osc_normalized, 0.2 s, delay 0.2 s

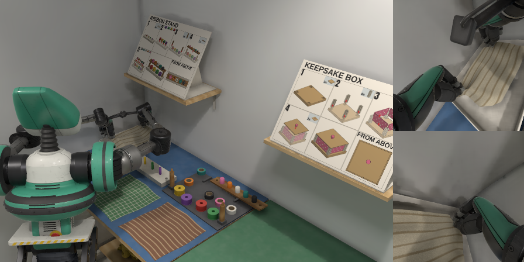R 784 -328 75, 25 -8 -97, 96 13 24, 0, tips 15 40 124, 21 50 125, 4 50 125, -12 47 122, -27 49 109. L 661 -171 77, 12 -14 -98, -99 -9 -10, 0, tips 14 -46 123, 22 -48 125, 5 -49 125, -13 -47 122, -28 -48 110. Base. Camera -1342 -419 1165, 88 -8 -47, -9 -100 1

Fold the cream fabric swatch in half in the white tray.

[0.006, 0.001, 0.115, -0.030, -0.121, -0.012, 1.00, 0.000, 0.000, 0.000, 0.000, 0.000, 0.000, 0.000, 0.000, 0.000, 0.000, 0.000, 0.000, 0.000, 0.000, 0.000, 0.007, -0.004, 0.118, 0.022, -0.056, 0.018, 0.99, 0.000, 0.000, 0.000, 0.000, 0.000, 0.000, 0.000, 0.000, 0.000, 0.000, 0.000, 0.000, 0.000, 0.000, 0.000, 0.000, 0.000, 0.000]
